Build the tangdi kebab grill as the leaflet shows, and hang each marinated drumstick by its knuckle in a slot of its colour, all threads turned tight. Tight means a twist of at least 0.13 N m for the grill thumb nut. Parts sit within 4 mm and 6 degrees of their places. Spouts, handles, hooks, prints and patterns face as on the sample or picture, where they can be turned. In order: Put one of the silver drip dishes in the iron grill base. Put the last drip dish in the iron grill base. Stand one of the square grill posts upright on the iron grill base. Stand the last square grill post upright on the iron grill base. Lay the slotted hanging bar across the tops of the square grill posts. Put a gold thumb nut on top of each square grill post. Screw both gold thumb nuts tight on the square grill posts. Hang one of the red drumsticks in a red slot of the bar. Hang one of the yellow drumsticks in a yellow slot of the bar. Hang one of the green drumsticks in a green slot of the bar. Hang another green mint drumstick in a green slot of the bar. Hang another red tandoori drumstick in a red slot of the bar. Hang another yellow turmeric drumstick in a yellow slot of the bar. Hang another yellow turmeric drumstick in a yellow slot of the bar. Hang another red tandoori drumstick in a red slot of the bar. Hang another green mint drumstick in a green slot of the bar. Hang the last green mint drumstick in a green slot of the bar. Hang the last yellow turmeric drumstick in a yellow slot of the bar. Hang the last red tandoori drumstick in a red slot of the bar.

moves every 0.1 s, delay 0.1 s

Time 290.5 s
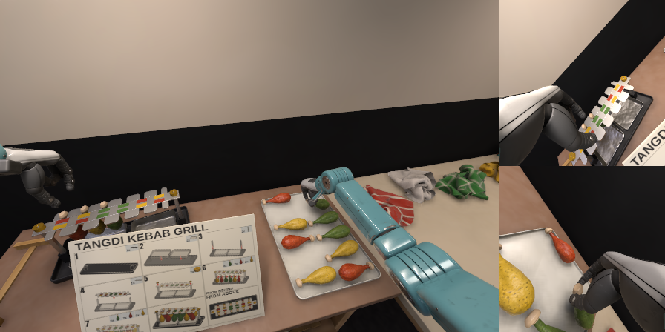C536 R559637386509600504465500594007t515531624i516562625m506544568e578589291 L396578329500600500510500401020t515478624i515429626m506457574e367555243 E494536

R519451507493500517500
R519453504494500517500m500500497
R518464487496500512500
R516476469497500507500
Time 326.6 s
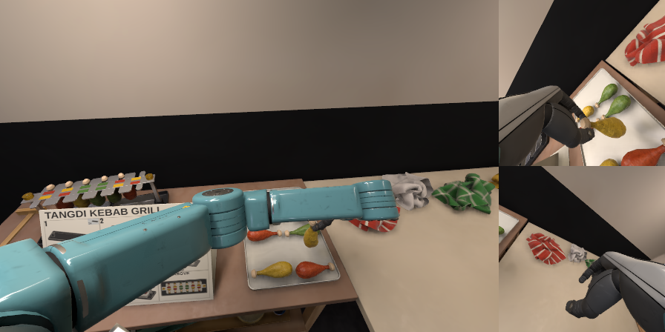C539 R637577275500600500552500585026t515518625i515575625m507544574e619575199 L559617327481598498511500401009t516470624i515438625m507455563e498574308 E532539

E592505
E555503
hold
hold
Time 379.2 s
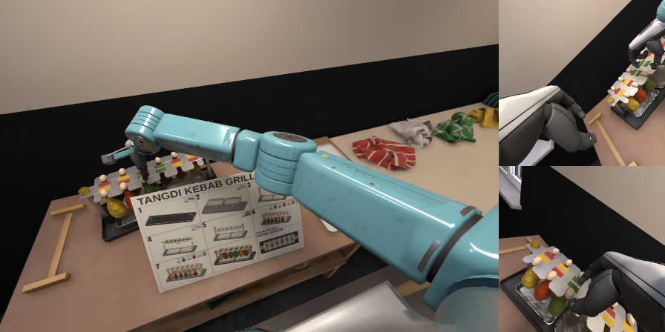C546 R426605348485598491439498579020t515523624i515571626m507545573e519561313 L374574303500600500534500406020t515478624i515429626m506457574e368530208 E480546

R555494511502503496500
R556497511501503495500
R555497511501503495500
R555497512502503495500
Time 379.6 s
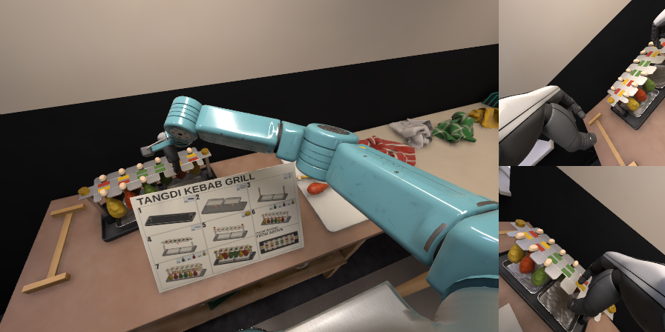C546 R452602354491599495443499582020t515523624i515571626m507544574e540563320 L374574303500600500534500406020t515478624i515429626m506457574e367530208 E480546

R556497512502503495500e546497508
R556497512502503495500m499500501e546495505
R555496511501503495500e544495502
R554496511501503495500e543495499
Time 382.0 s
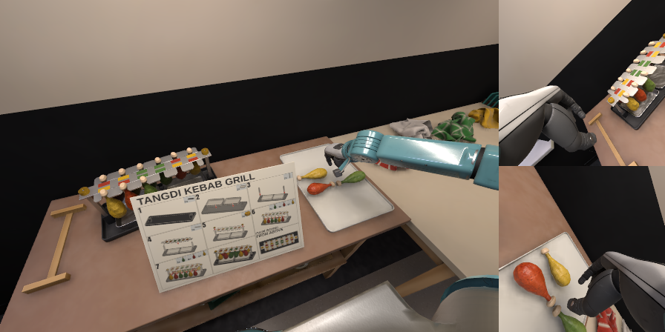C546 R581633375530595510468501595020t515523624i515571626m506544574e615556294 L374574303500600500534500406020t515478624i515429626m506457574e367530208 E480546

R526516503502502497500
R514509501
R505503500
hold
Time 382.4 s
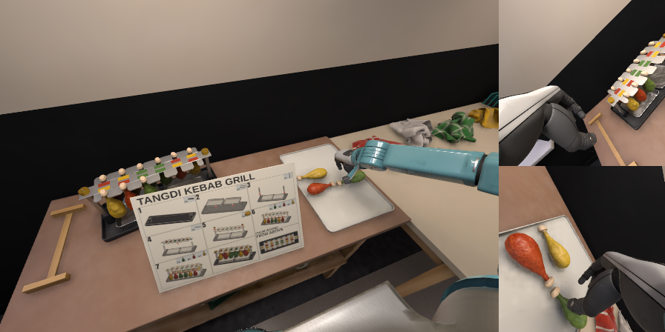C546 R588637375533594511469500595020t515523624i515571626m506544574e615557293 L374574303500600500534500406020t515478624i515429626m506457574e367530208 E480546

hold
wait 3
R500510500
R500520500
R500526500499500500500
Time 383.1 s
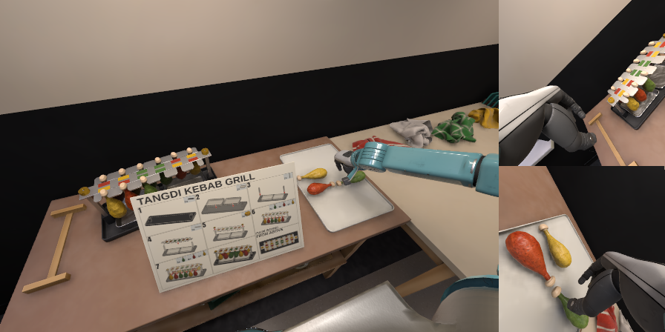C546 R588641375533594511469500595020t515523624i515571626m506544574e614559294 L374574303500600500534500406020t515478624i515429626m506457574e367530208 E480546

R500526500
R500526500e491511506
R500522500
R500512500
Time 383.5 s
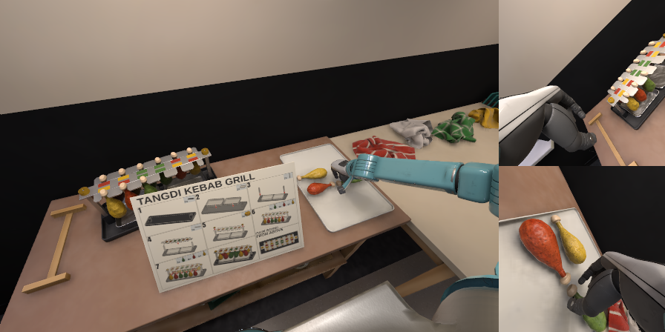C546 R588651376533594510470501595020t515523624i515571626m506544574e610564296 L374574303500600500534500406020t515478624i515429626m506457574e367530208 E480546

R499505499
hold
Rt500503500i500496500
Rt500505500i500494500
Rt500505500i500494500
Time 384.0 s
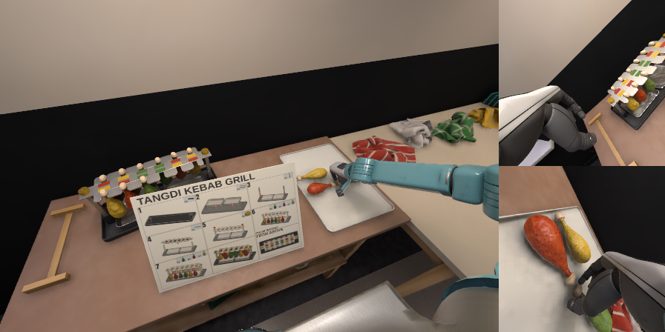C546 R588652375533594510470500595017t515525624i515569626m506544574e610565296 L374574303500600500534500406020t515478624i515429626m506457574e367530208 E480546

Rt500505500i500493500
Rt500505500i500493500
Rt500505500i500493500
Rt500501500i500496499
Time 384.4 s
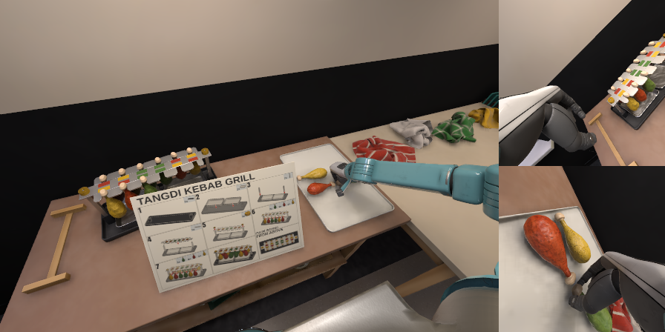C546 R588652375533594510470500595010t515529625i515564626m506544574e610565296 L374574303500600500534500406020t515478624i515429626m506457574e367530208 E480546

Rt501505498i501493497m500500498
R501499500500500501500t500507498i501492497m501500497
R502491501499500504500t501510498i501492498
R504482502497500508500m500500497
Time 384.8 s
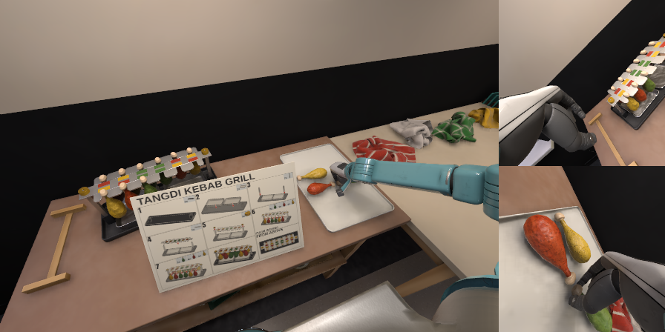C546 R588652375532594510470500595009t515528624i515561625m506544573e611563296 L374574303500600500534500406020t515478624i515429626m506457574e367530208 E480546

R506473502495500513500t501509498m500500497
R508467502494500516500m500500497
R511463503494501518500t500507498m500500497
R512464504495501518500i501493498m500500497
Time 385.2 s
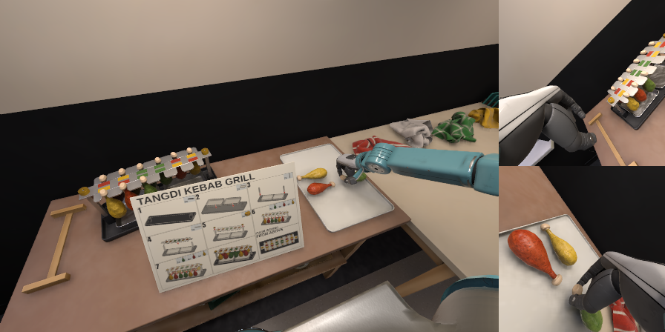C546 R590640376513599503470501595008t515530625i515562626m507544569e616555294 L374574303500600500534500406020t515478624i515429626m506457574e367530208 E480546

R514464505495500518500t500506498m500500497
R514465505494500519500t500507498
R514464505494500519500t501508498i501492498m500500498
R513466504494500518500t501509498
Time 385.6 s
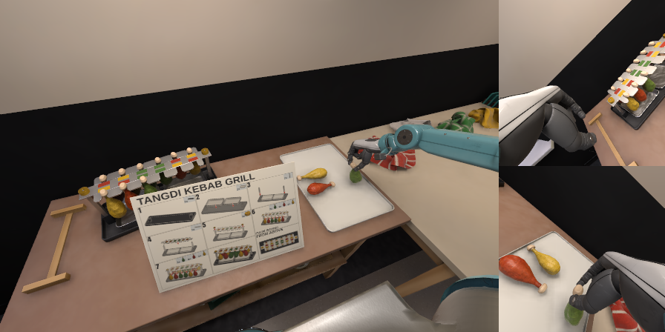C546 R596624378484599494471501596008t515529624i515561626m507544566e618551292 L374574303500600500534500406020t515478624i515429626m506457574e367530208 E480546

R511472504496499515500i501491498m500501498
R508479503497499511500m500501498
R504488501498500506500
hold
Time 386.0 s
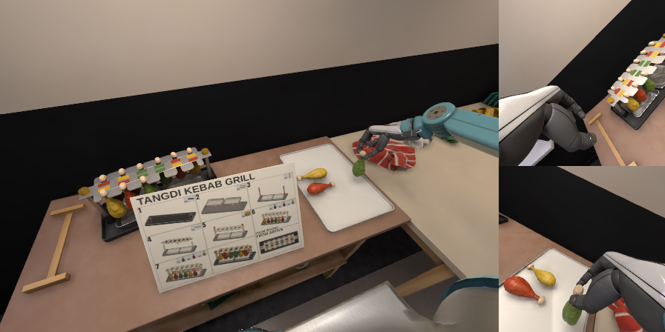C546 R599614379468594490470500595009t515530624i515561626m507545564e617551293 L374574303500600500534500406020t515478624i515429626m506457574e367529208 E480546

hold
hold
hold
hold
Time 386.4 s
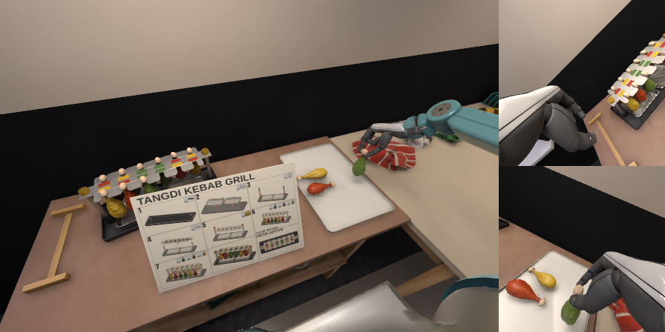C546 R599614379468594489470500595009t515530624i515561626m507545564e617551293 L374574303500600500534500406020t515478624i515429626m506457574e367529208 E480546

hold
R487498500500499501500
R472496499500498501500
R458494498500497501500
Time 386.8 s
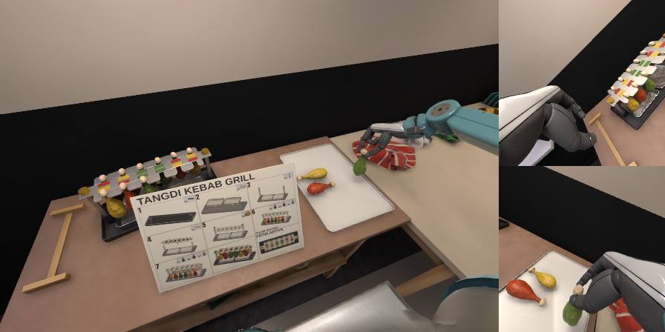C546 R595614379467594489469500595009t515530624i515561626m507545564e617551293 L374574303500600500534500406020t515478624i515429626m506457574e367530208 E480546

R449493496500496501500
R444494494500496501500
R443495492500496501500
R443497491500496501500
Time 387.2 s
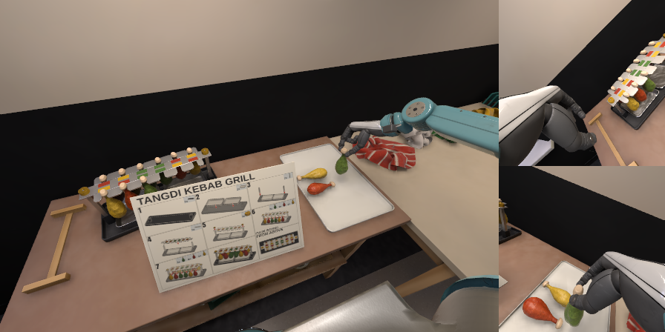C546 R574611377467594487464500593009t515530624i515561626m507545564e617550294 L374574303500600500534500406020t515478624i515429626m506457574e367530208 E480546

R443498490500496501500
R444499489499496502500
R444499489500497502500
R444500489500497501500
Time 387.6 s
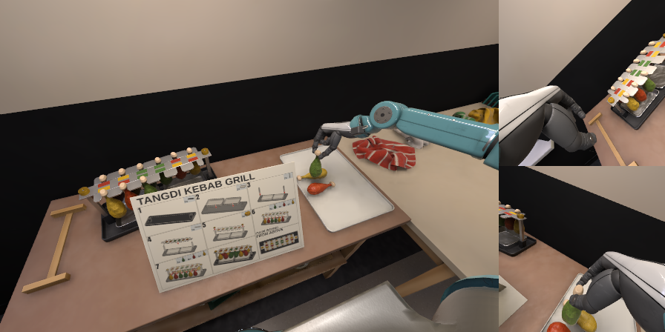C546 R551611372466593485459500591009t515530624i515561626m507545564e613553298 L374574303500600500534500406020t515478624i515429626m506457574e367530208 E480546

R443500489500496501500e483505517
R443500489500496501500
R443500489500497502500
R444501488499497501500
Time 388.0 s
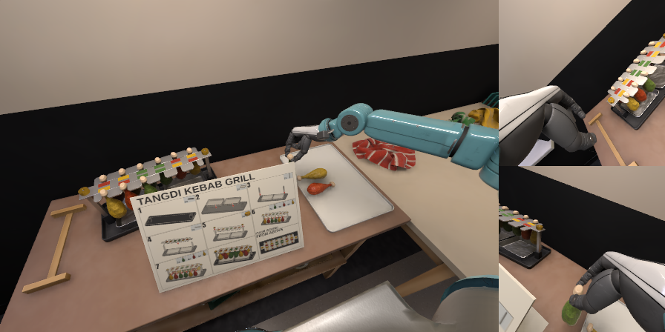C546 R527611368466593483454499589009t515530624i515561626m507545564e605556305 L374574303500600500534500406020t515478624i515429626m506457574e367530208 E480546

R444500488500497501500
R444499488500497501500
R444499488500496501500
R444499488500496501500e464507518
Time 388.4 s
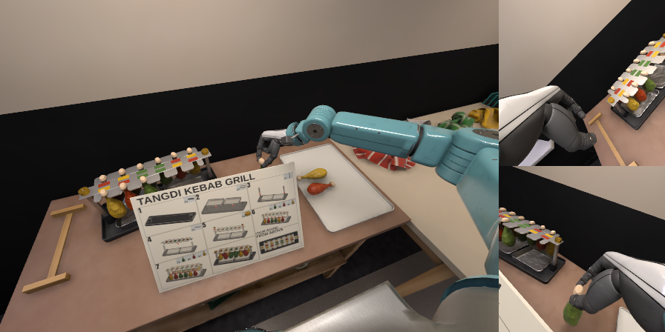C546 R503611363465592481450499587009t515530624i515561626m507545564e592561313 L374574303500600500534500406020t515478624i515429626m506457574e367530208 E480546

R444500487500497501500e463506516
R444500487500497501500e460507514
R444500486500497501500e458508512
R444500486500497501500e456507509
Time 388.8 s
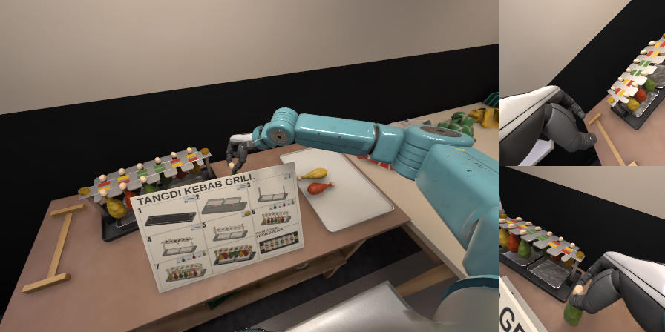C546 R480611357465591479446499584009t515530624i515561626m507545564e575563319 L374574303500600500534500406020t515478624i515429626m506457574e367530208 E480546

R444500486500497502500e454506507
R444499486500497502500
R445500486500497501500
R445499486500497501500
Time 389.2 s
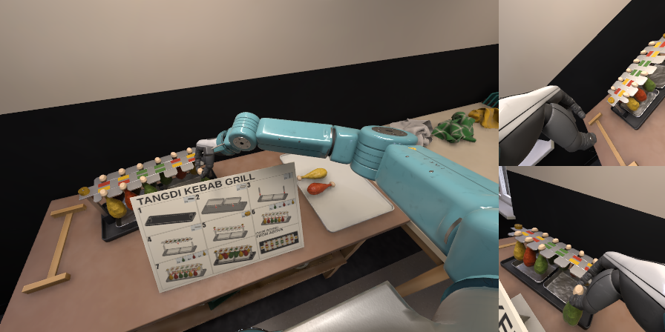C546 R456611351465591477442498581009t515530624i515561626m507545564e555565321 L374574303500600500534500406020t515478624i515429626m506457574e367529208 E480546

R446500488501497501500
R453501498501498501500
R463502509500498501500
R476502516
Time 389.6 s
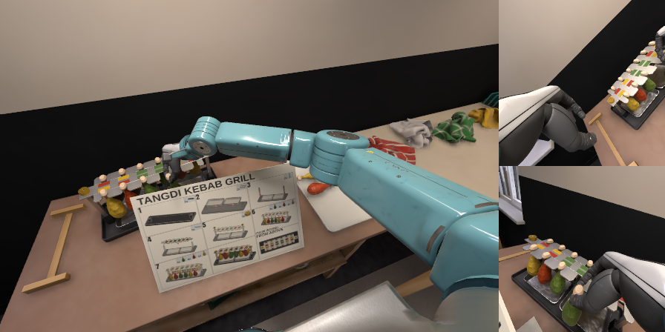C546 R435611348465590476439497579009t515530624i515561626m507545564e535565318 L374574303500600500534500406020t515478624i515429626m506457574e367529208 E480546

R486502516
R494501511
hold
hold
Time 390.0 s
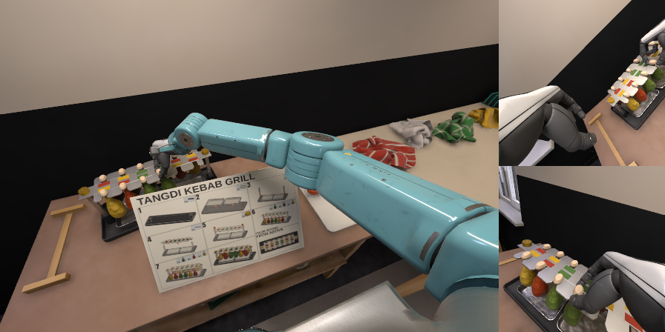C546 R430612353465590475438497578009t515530624i515561626m507545564e528564316 L374574303500600500534500406020t515478624i515429626m506457574e367529208 E480546

hold
hold
hold
hold
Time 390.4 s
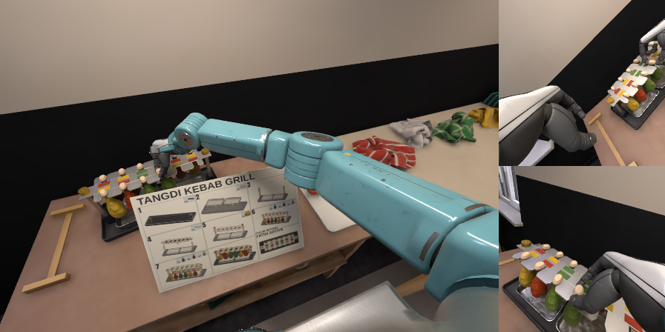C546 R430612354464590475438497579009t515530624i515561626m507545564e528564316 L374574303500600500534500406020t515478624i515429626m506457574e367530208 E480546

R501502500
R501504500t501506499i501493498m500500499
R501503500t500502499i500498499m500500499
Rt500499500i500501500m500500501
